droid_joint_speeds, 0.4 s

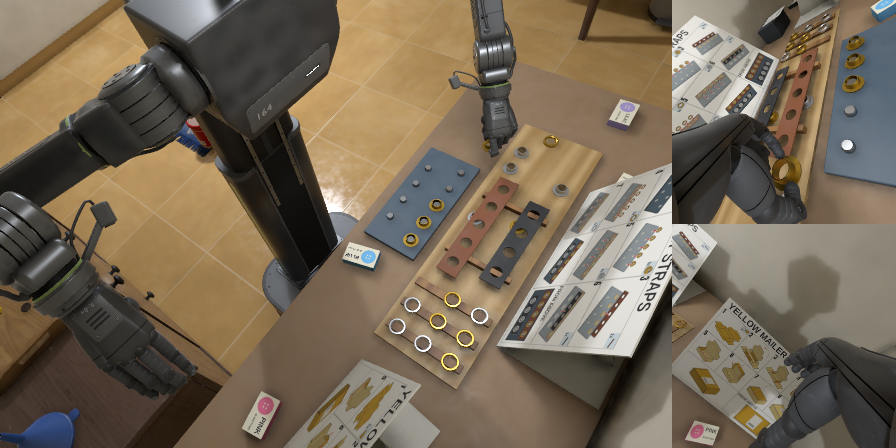R joints -66 67 95 135 88 -81 22, 330 -410 1196, 0 0 -100, 100 0 0, 81, tips 13 -10 103, 18 89 104, 3 90 105, -11 90 102, -24 88 86. L joints 37 85 -86 116 55 -13 6, 343 319 857, -1 0 -100, -76 65 1, 17, tips 14 -18 91, 15 -58 92, 5 -38 53, -8 -35 48, -18 -35 43. Torso joints 819. Base. Camera 653 -321 1690, -46 28 -84, 72 67 -17

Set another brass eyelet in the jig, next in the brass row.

[0.00, 0.00, 0.00, 0.00, 0.00, 0.00, 0.00, 0.00, 0.000, 0.000, 0.000, 0.000, 0.000, 0.000, 0.000, 0.000, 0.000, 0.000, 0.000, 0.000, 0.000, 0.000, 0.000, -0.43, -0.42, 0.25, 0.27, -1.17, -0.57, 1.00, 0.97, 0.000, 0.000, 0.000, -0.002, -0.002, 0.001, 0.000, -0.001, -0.003, 0.000, 0.000, 0.000, 0.000, 0.000, 0.000, 0.000, 0.000, 0.000, 0.000]
